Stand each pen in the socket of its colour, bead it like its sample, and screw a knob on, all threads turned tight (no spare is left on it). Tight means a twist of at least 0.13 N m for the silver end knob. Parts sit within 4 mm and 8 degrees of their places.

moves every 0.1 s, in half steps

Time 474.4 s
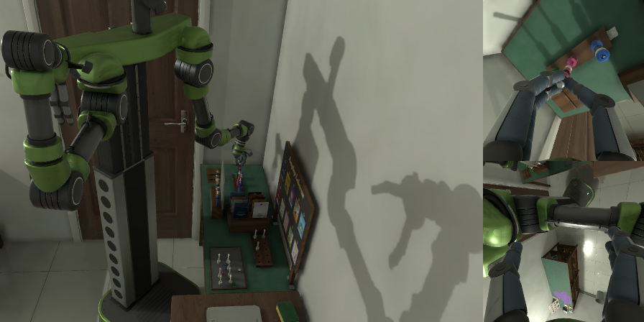C534 R399615478502590543507543410126t500425646i512574647m488574647e399657437 L526819710514597520444524421000t500509645i512494646m488492647e480737645

L498500504498538499500
L495500507500572500500
L494500508500602500500
L493500510500622500500
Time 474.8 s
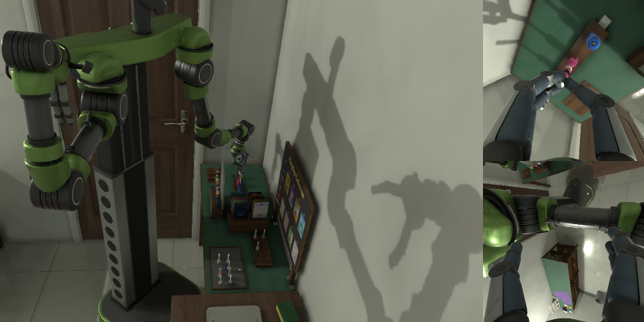C534 R399615478502590543507543410126t500425646i512574647m488574647e399657437 L526819711521597513418525448000t500509645i512494646m488492646e481737645

L496500509499630502500
L496500509499634502500t500500501i500496502m500500501
L498500510499636502500i500494503
L498500510500636500500i500493503
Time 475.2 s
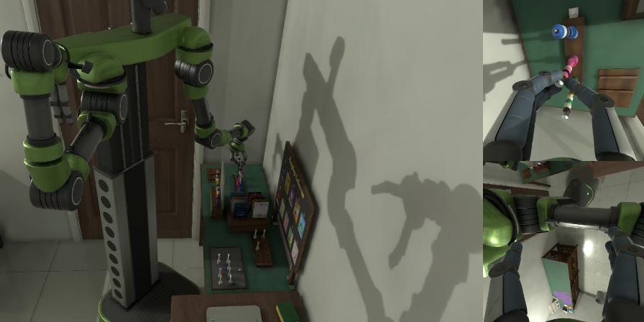C534 R399615478502590543507543410126t500425646i512574647m488574647e399657437 L526819712524597496404525516002t500510646i512490648m488492647e481737645

L501500509502636501500t500499499m500501499
L501500507502636501500t500499498i500500499m500501498
L503500508502636501500i500506497m500500498
L504500506502636501500
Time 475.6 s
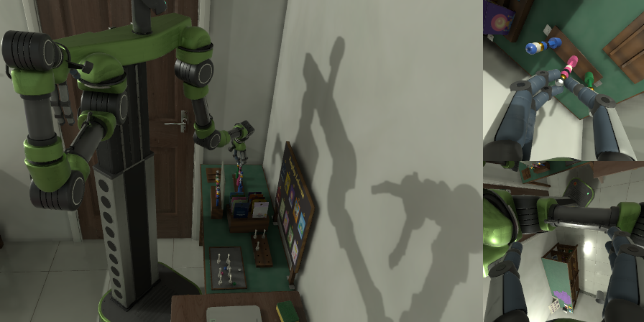C534 R400615478502590543507543410126t500425646i512574647m488574647e399657437 L527819712515597481440525576002t500510645i512487648m488494645e480737643

L504500506502636501500
L505500504502636501500
L505500504502632501500
L505500504500612500500
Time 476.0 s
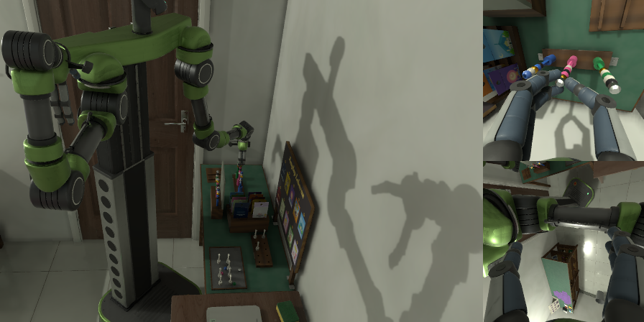C534 R399615478502590543507543410126t500425646i512574647m488574647e399657437 L528819713498597476506524597001t500510645i512488648m488494644e479738642

L503500503500584500500t500498501m500496504
L499500502501552498500
Lt500498502m500496504
Lt500498501m500495503
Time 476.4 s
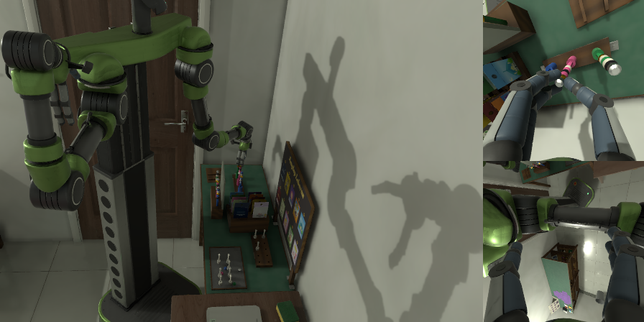C534 R399615478502590543507543410126t500425646i512574647m488574647e399657437 L528819713492597478534524591002t500509647i512488648m488492648e478738642

Lt500498500
Lt500499498m500497500
hold
Lt500501499i500503498m500501498
Lt500500501i500501500m500500501
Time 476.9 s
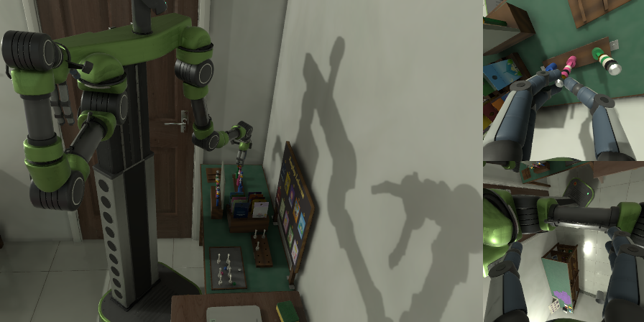C534 R400615478502590543507543410126t500425646i512574647m488574647e399657437 L528819713492597478534524591002t500509646i512488647m488492647e478738642

Lt500500501i500499500m500498501
L499500502t500501501i500497501m500496502
Lt500503500i500496500m500495501
Lt500505500i500496500m500494501
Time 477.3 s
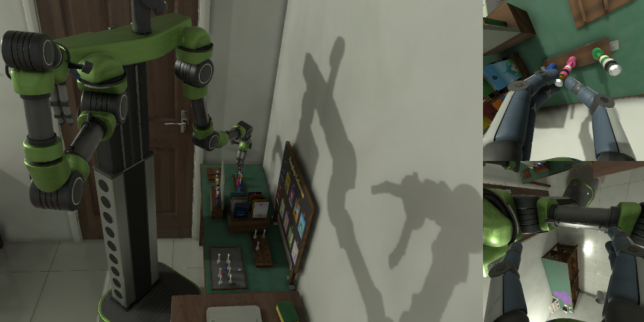C534 R399615478502590543507543410126t500425646i512574647m488574647e399657437 L528819713492597478534524591007t500511647i512485648m488488649e478738642

Lt500512499i500489499m500487499
Lt500509499i500493499m500492498
Li500498499m500496498
L499496502t500496499i500506499m500505499
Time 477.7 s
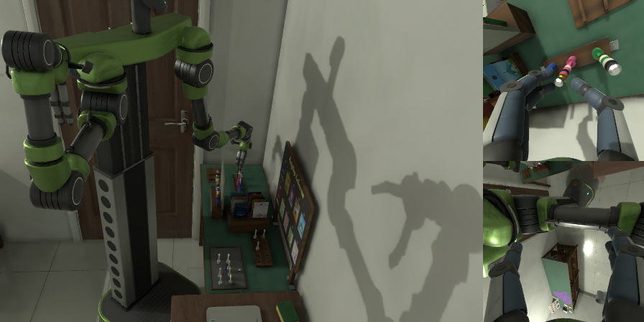C534 R400615478502590543507543410126t500425646i512574647m488574647e399657437 L528819713492597478534524591024t500521646i512478647m488480647e478738642

L497478501t500495500
L499458497497498501500i500505500
L502442475491484501500t500497499i500503499m500503499
L509436449486466498500t500490496i500508498m500508497
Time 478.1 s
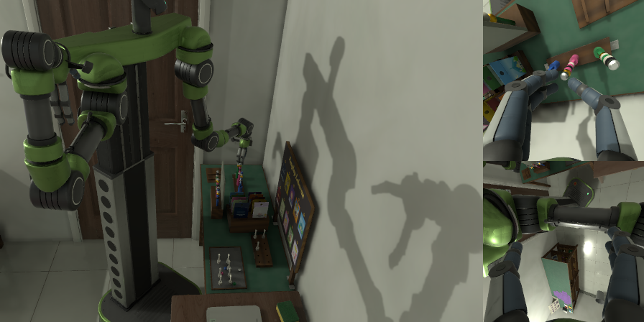C534 R399615478502590543507543410126t500425646i512574647m488574647e399657437 L528813711493597475531526592012t500515645i512485646m488486646e477738641

L512446420477448497500t500501500i500501500m500500501
L514460402473436497500t500503501m500498501
L516470392468430497500i500498501
L517476390466428498500
